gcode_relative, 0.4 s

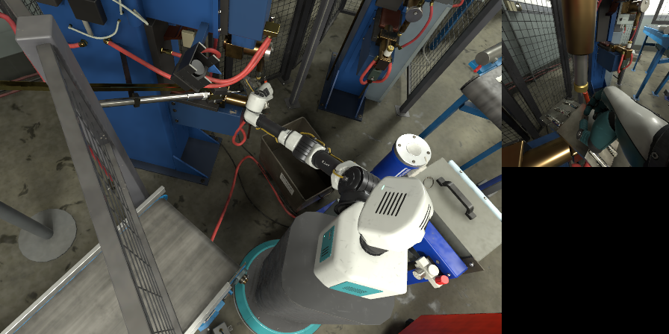R 419 -753 891, 41 -43 -80, -64 -76 9, 3, tips 19 33 107, 19 57 109, 6 44 67, -10 41 60, -22 40 54. Camera 317 256 2114, 2 -44 -90, -97 -24 9

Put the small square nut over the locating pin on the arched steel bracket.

G91 G1 X5.3 Y-3.6 Z-5.1 A0.1 B0.2 C0.0 S0.1
